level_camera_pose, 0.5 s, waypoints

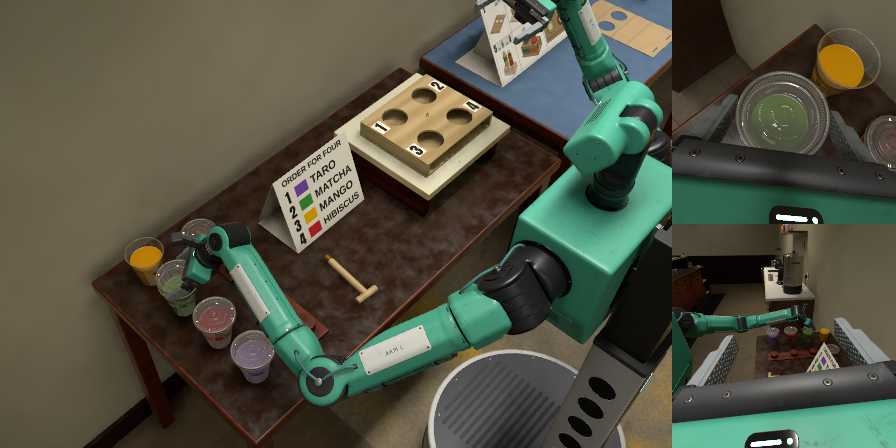R 358 955 1376, -77 7 -63, -63 -18 75, 110. L -366 1400 1010, -67 74 5, 8 0 100, 100. Base. Camera 1526, 0 77 64, 100 0 0
R590739594423507437437482575110 L408850503433574505508500600100 B500500500

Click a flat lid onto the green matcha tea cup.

R589739594 L408856503433574505508500600088
